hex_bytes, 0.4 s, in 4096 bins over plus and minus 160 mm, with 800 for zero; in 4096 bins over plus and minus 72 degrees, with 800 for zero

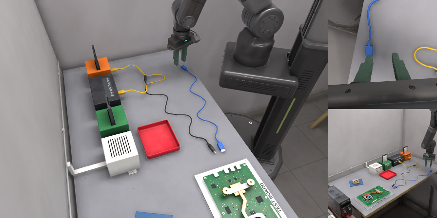R 67 623 903, 0 100 0, -74 -1 -67, 35. Base. Camera 684, 0 72 70, 100 1 0

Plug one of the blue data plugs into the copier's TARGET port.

81869A82F7F97F98B1AF2800800800
